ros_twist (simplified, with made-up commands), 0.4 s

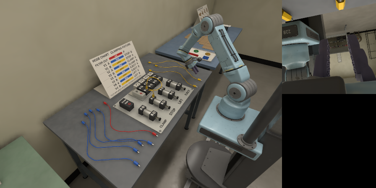R 381 -229 83, -69 -2 -72, 4 -100 0, 26. Base. Camera 110 875 747, 46 -61 -64, -81 -59 -1

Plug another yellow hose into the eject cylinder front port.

twist: {linear: {x: -0.004, y: -0.011, z: -0.017}, angular: {x: -0.01, y: 0.05, z: -0.01}}
gripper: {position: 0.026}
cmd_vel: {linear: {x: 0.000, y: 0.000}, angular: {z: 0.000}}
